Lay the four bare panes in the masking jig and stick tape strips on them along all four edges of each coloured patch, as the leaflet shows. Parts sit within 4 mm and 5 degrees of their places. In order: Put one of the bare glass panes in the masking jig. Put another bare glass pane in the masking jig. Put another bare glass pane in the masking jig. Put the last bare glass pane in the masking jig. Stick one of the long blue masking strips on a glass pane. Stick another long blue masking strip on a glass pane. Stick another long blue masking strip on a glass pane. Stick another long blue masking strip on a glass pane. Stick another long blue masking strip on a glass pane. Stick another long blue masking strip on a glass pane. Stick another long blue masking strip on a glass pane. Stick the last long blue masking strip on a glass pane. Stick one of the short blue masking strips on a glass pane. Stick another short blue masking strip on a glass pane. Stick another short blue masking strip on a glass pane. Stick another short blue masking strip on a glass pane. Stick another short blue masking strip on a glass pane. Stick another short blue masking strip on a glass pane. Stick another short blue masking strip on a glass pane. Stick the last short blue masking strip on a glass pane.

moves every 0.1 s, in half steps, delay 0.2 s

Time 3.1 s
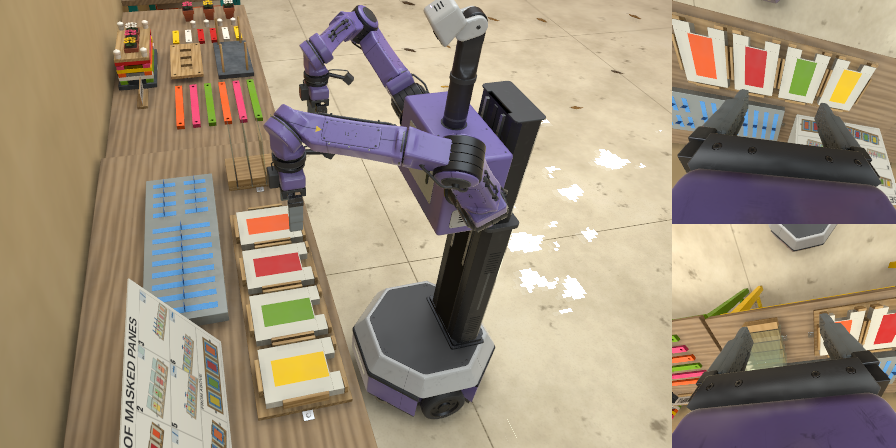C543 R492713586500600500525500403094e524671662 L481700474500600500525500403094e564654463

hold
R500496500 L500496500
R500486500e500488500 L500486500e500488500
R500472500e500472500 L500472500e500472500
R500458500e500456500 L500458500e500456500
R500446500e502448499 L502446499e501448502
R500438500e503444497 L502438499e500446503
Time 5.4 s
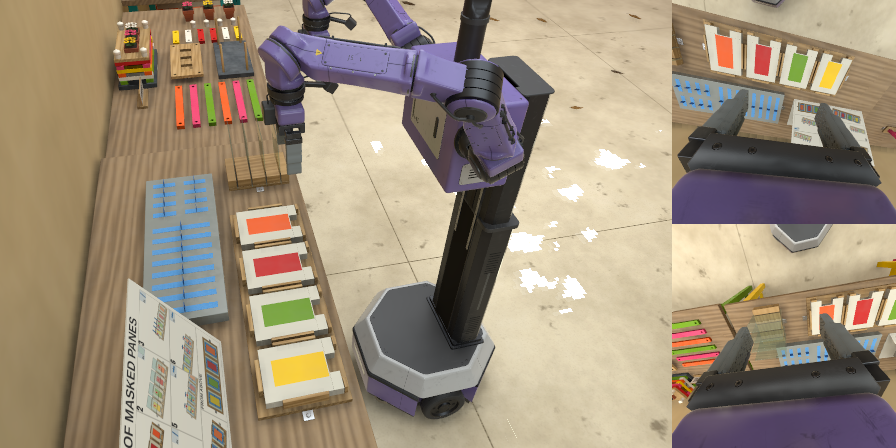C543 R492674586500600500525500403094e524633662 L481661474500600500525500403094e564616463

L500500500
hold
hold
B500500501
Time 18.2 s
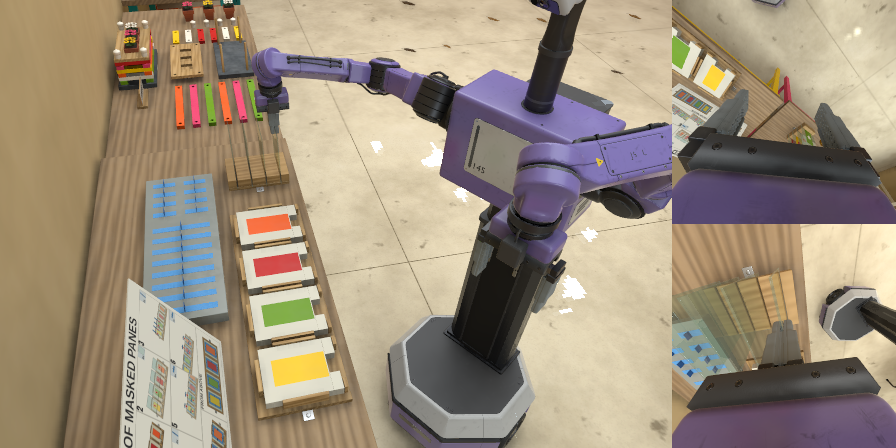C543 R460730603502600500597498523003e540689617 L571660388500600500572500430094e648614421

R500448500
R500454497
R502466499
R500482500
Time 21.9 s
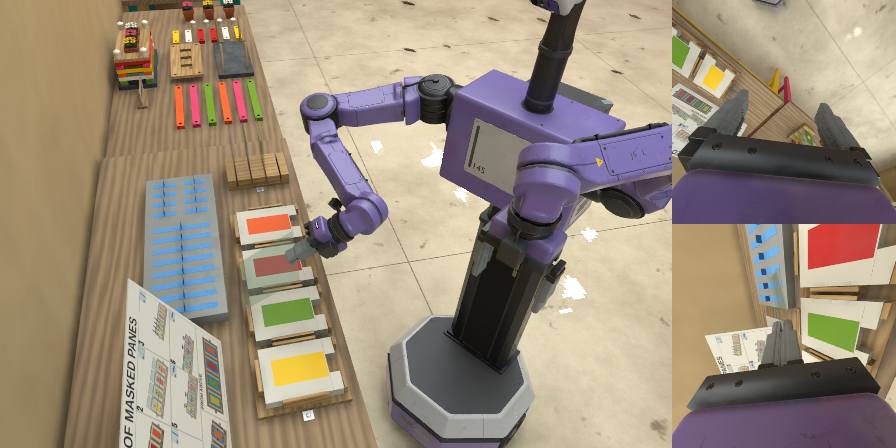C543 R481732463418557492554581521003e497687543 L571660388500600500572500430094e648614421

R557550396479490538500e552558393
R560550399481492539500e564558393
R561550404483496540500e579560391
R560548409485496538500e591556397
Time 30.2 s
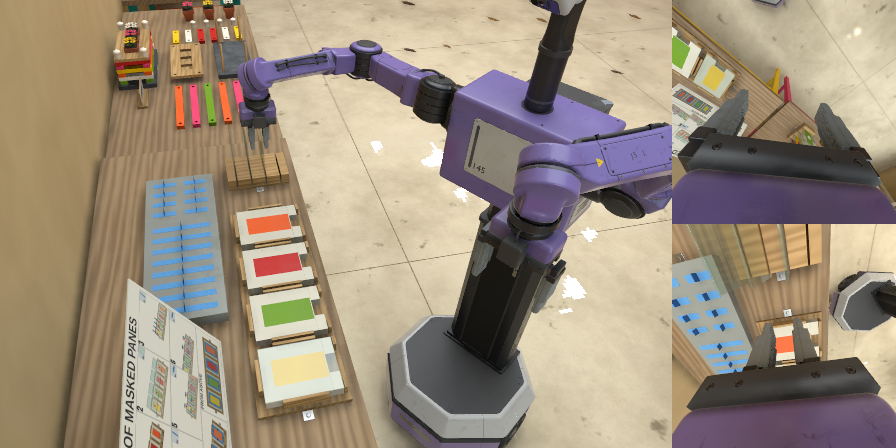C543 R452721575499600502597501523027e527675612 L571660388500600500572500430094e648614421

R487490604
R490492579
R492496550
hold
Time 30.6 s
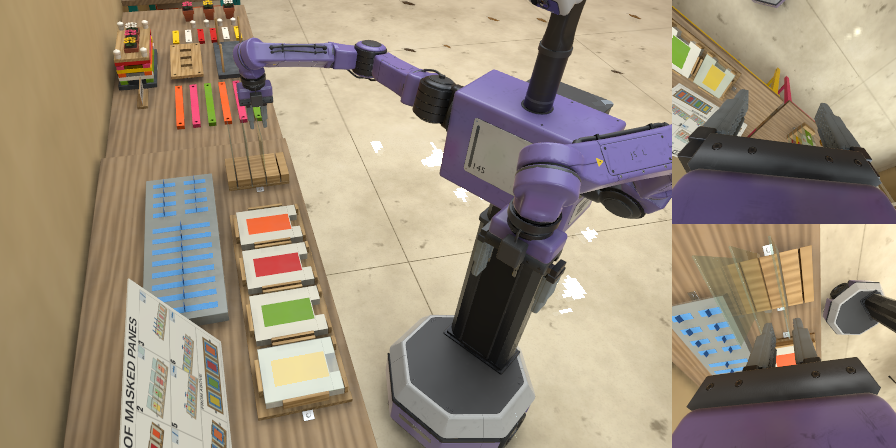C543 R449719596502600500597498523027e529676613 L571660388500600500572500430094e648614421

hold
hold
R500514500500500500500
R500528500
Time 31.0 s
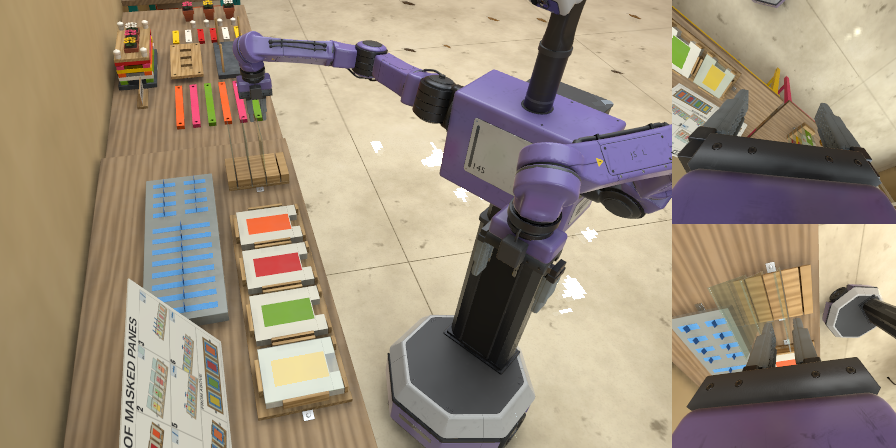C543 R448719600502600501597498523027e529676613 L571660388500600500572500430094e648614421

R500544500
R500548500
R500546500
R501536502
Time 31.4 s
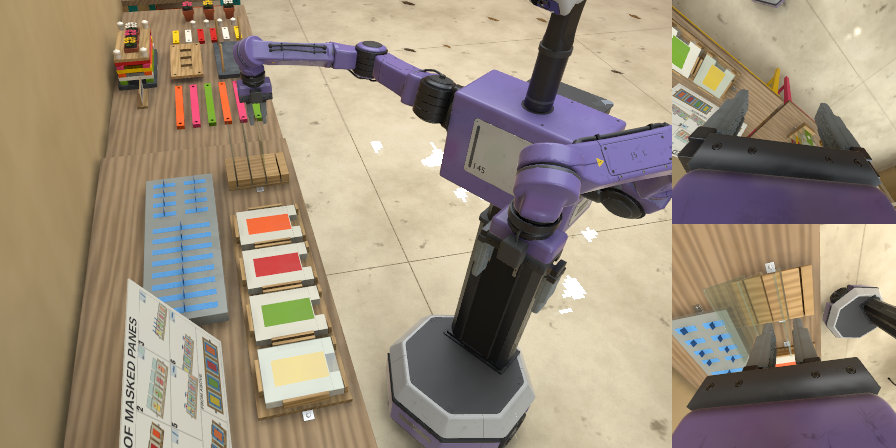C543 R448723600502600501597498523027e530676613 L571660388500600500572500430094e648614421

R501522502
hold
hold
hold
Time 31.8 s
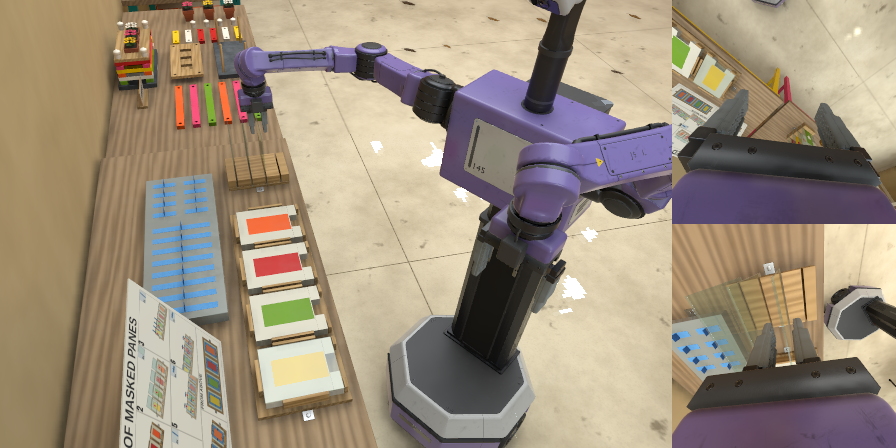C543 R448730601502600501597498523027e530677614 L571660388500600500572500430094e648614421

R500500497500500500474
hold
hold
R500500500
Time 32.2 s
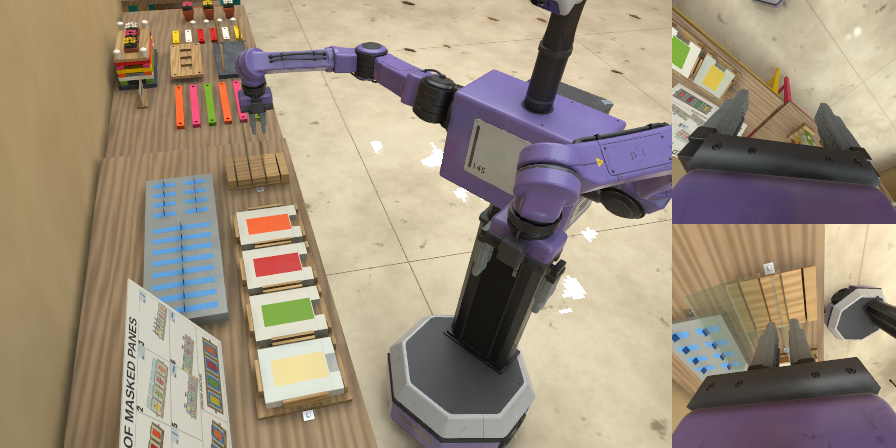C543 R448730600502600501597498523003e530677614 L571660388500600500572500430094e648614421

R500492500
R500482500
R499466498
R499452498
R499450498
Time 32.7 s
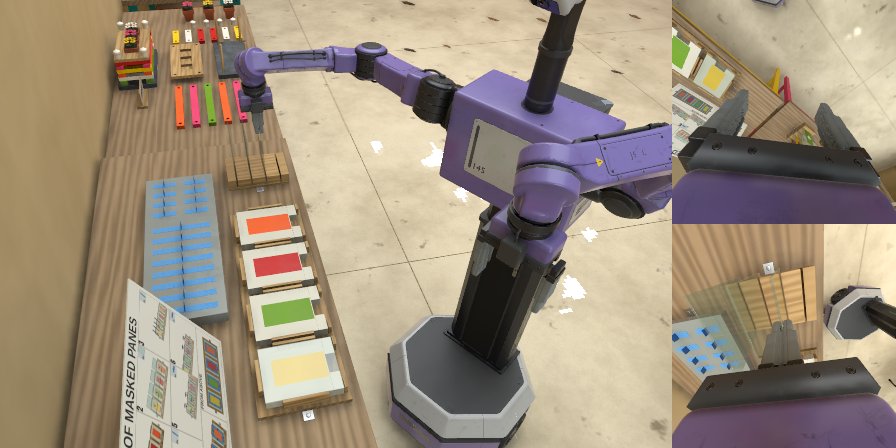C543 R448729601502600501597497523003e530677614 L571660388500600500572500430094e648614421

R500456500
R500472500
hold
R500494500
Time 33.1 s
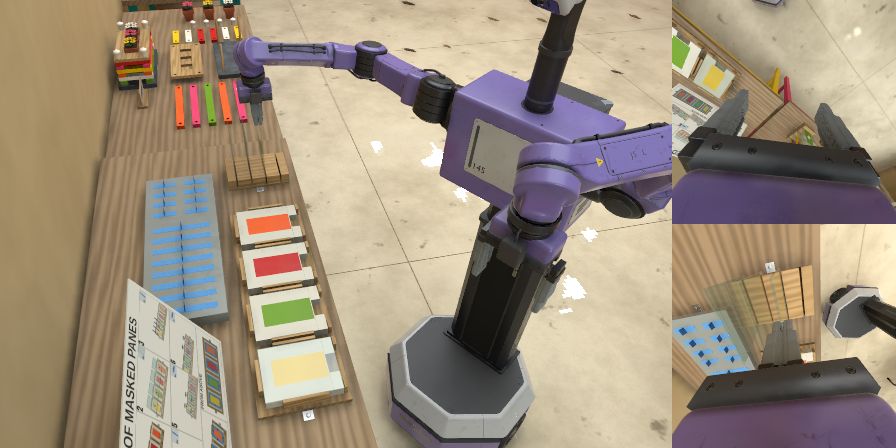C543 R448720600502600501597498523003e529676613 L571660388500600500572500430094e648614421

hold
hold
hold
R506494482504502502500
R511490460509506505500
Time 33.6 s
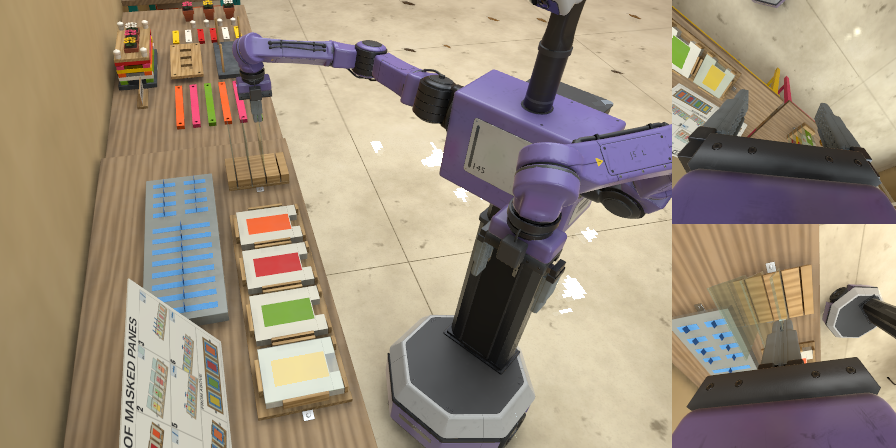C543 R448719600502600501597498523003e529676613 L571660388500600500572500430094e648614421

R520484429516508510500
R526480406520512515500
R529478388524512517500
R531480381525512518500
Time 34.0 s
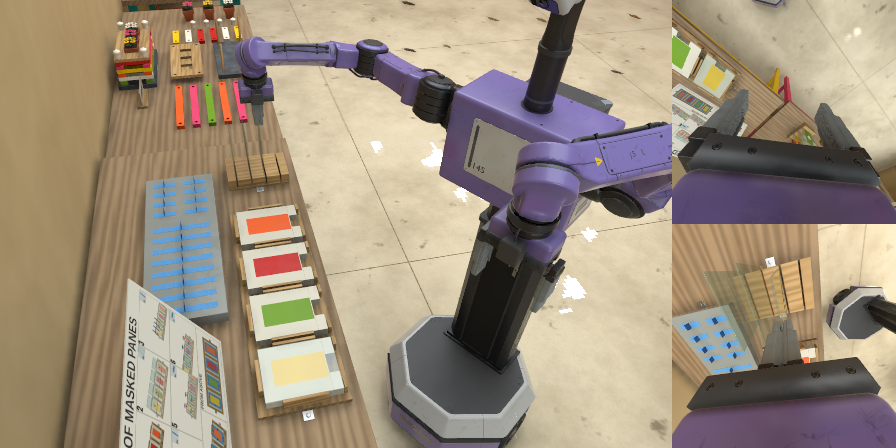C543 R451717590497600509598502518003e531675614 L571660388500600500572500430094e648614421

R532482378522510518500
R530484377521508519500
R530486377521506519500
R531490374521504522500
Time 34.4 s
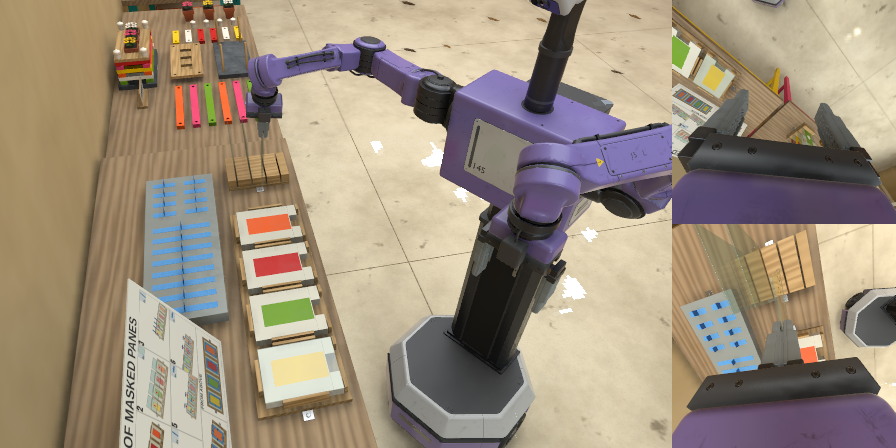C543 R456714572487597523599510513003e528673613 L571660388500600500572500430094e648614421

R531492374518502522500
R529496372516500523500
R528500373515498524500
R528504373512496527500
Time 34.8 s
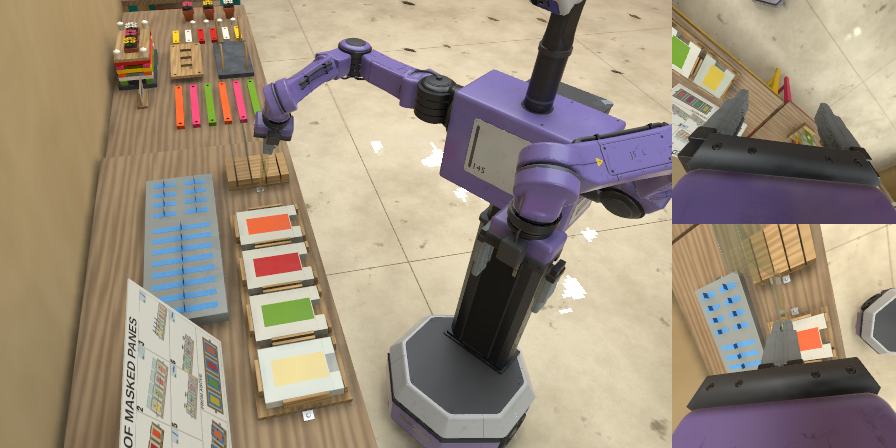C543 R462713547474590536597523513003e515671602 L571660388500600500572500430094e648614421

R527508372507492528500
R527510372504488530500
R528516371500484531500
R529520372497482534500
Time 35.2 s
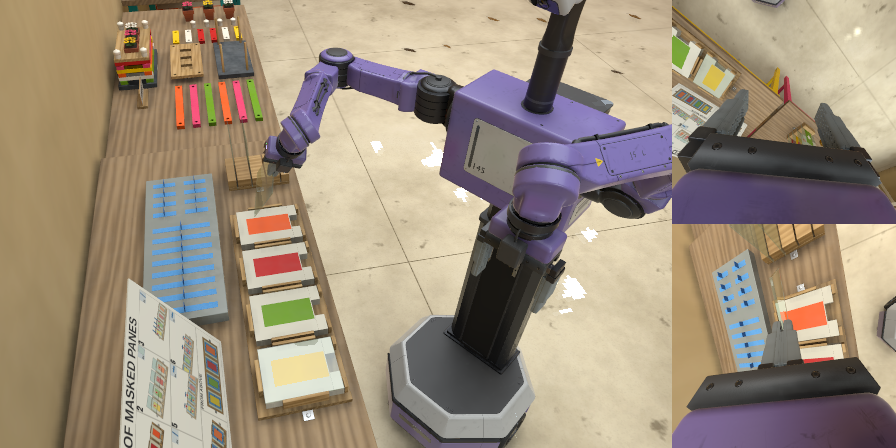C543 R466714525458582540591537518003e503671585 L571660388500600500572500430094e648614421

R529528375492480535500e469522406
R529534378488478536500
R530538385484476534500
R529540393480476532500
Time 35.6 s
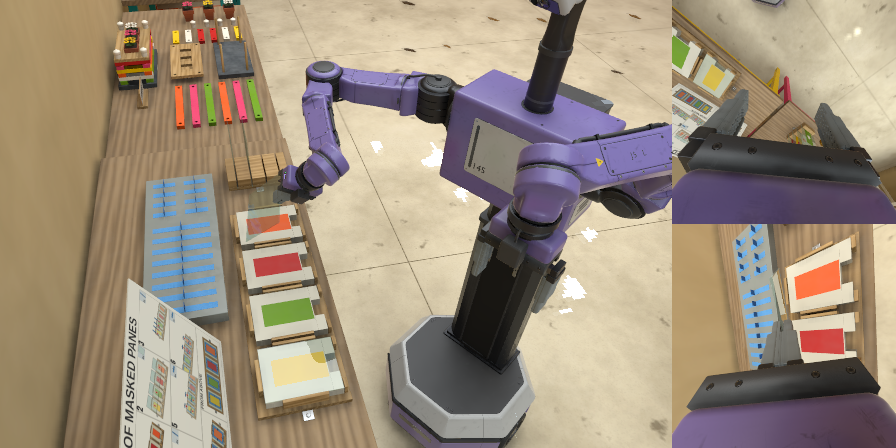C543 R471719502438572531578556527003e497674568 L571660388500600500572500430094e648613421

R529542403477476532500
R528544412474476532500e501546450
R530546421474476532500e504550458
R531548428473476530500
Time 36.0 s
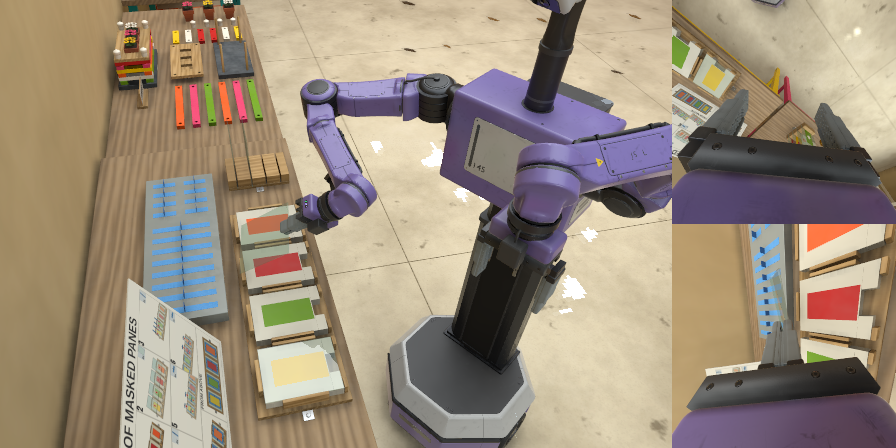C543 R476726484421560512561574528003e495680557 L571660388500600500572500430094e648613421

R533548434473478530500
R534550441473480530500
R536550447473482533500
R539552453473484533500
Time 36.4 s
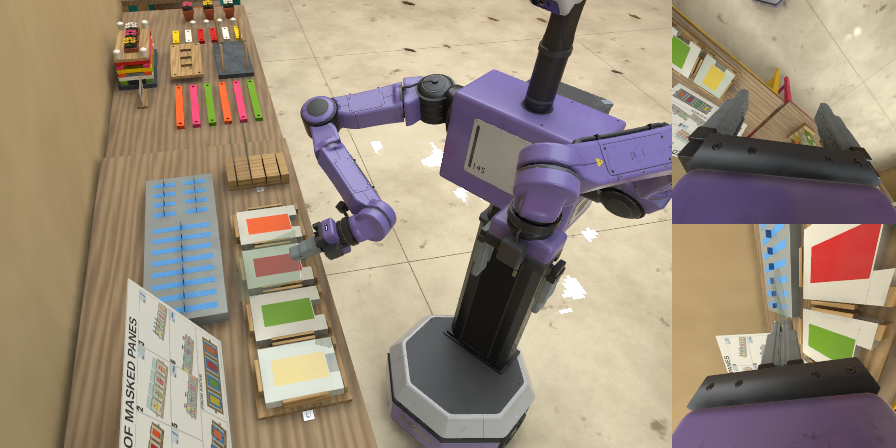C543 R482735471411545492543588522003e497688549 L571660388500600500572500430094e648614421

R542554460475486536500
R545554466476490537500
R548552473479494538500
R546548480482498535500
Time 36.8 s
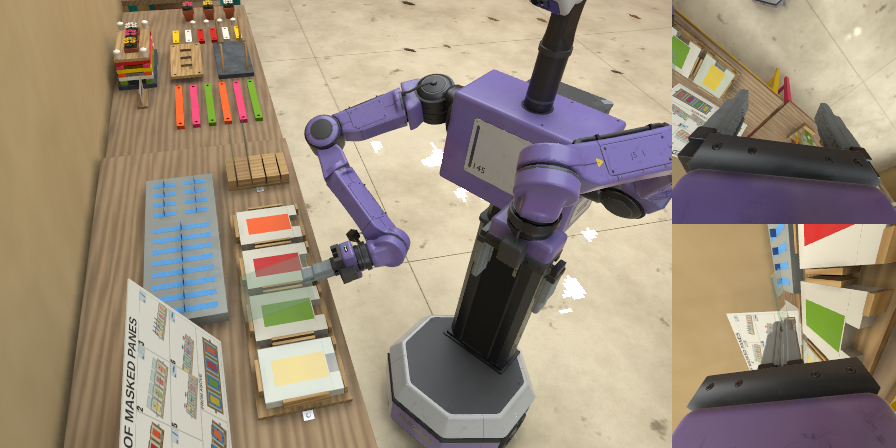C543 R489744463405523479522597509003e500697540 L571660388500600500572500430094e648614421

R540540488489500530500
R529528494492500522500
R517514499496500514500
hold
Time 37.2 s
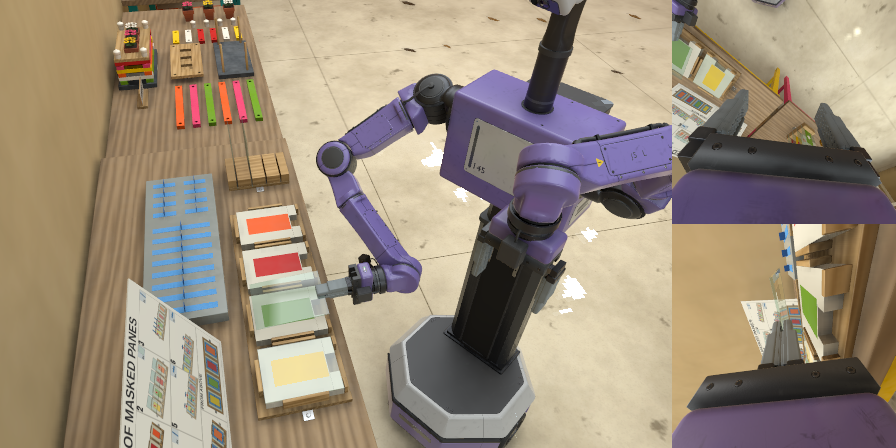C543 R496751460403504477504600501003e507708534 L571660388500600500572500430094e648614421

hold
hold
R494508499504500499500
R490518500506500498500
R486526501509500495500e499498498
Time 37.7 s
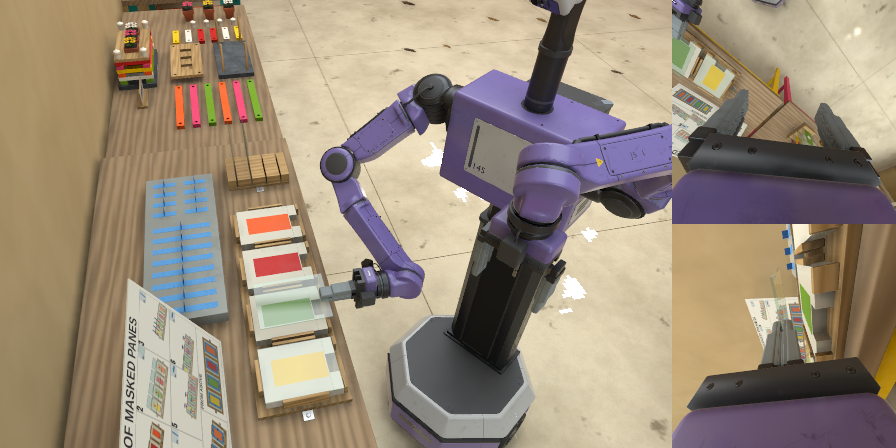C543 R498752460403500477500600500003e509711533 L571660388500600500572500430094e648614421

R487530503509500495500e499498498
R490526503507500496500
R496520501
R497512497
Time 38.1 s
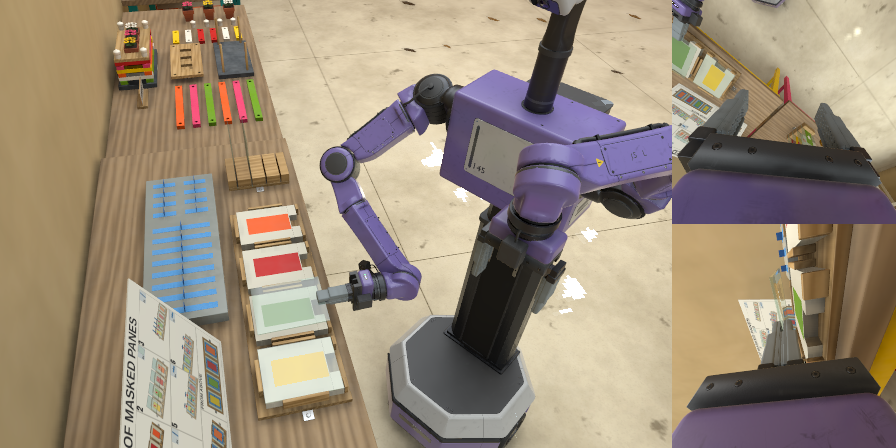C543 R495757461403505477503600505003e509710533 L571660388500600500572500430094e648614421

R496506493
R492502491
R495502491
R495506494497500503500
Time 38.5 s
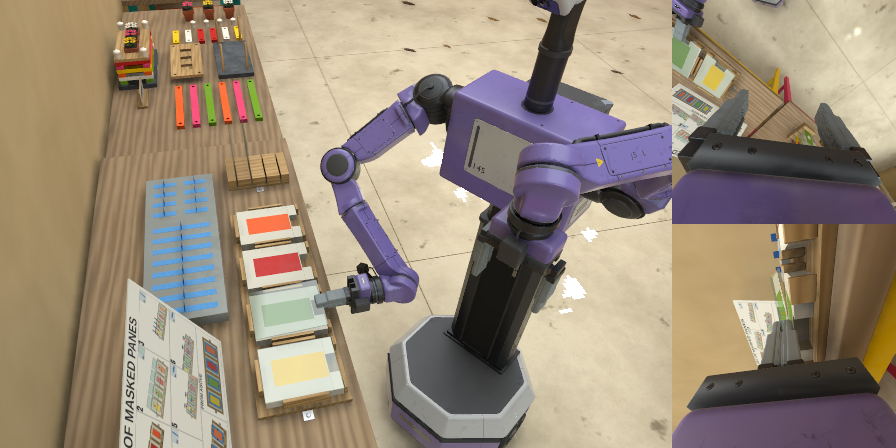C543 R495759460403505477504600506003e509710531 L571660388500600500572500430094e648614421

R496512495494500505500
R495516497491500508500
R496516498491498505500
Re504498489
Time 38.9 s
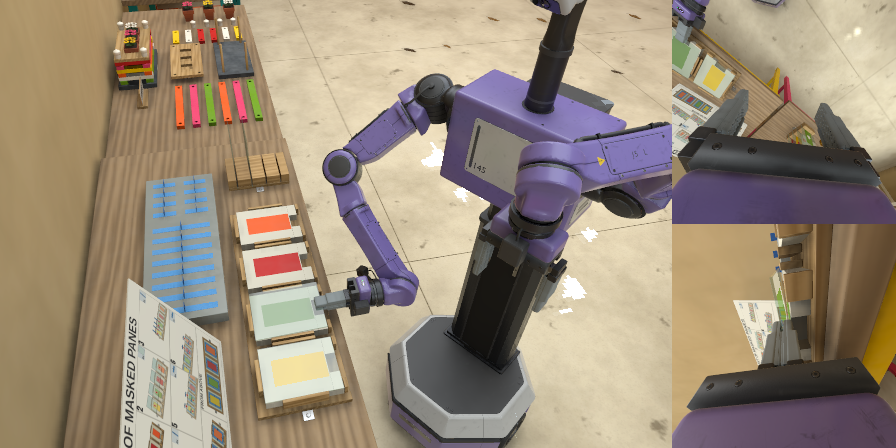C543 R495761459403503478502600504003e511712530 L571660388500600500572500430094e648614421

R497504500497500500500
hold
hold
hold
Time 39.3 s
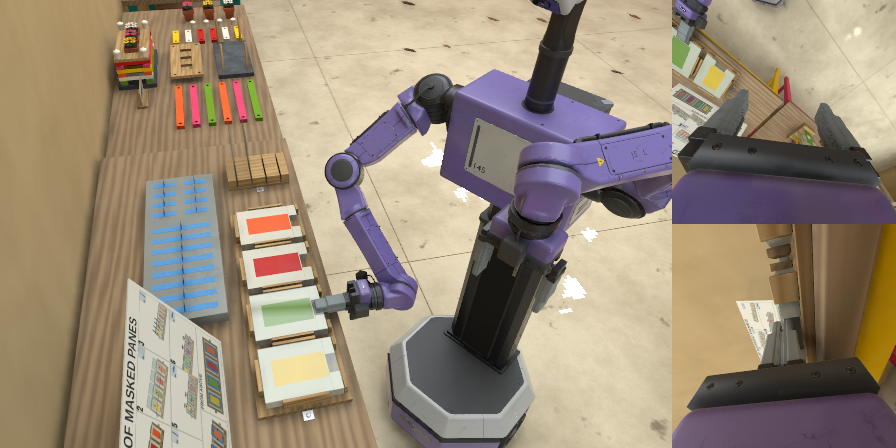C543 R494762459403500477500600500003e512712529 L571660388500600500572500430094e648614421

R500500500500500500500
hold
hold
hold
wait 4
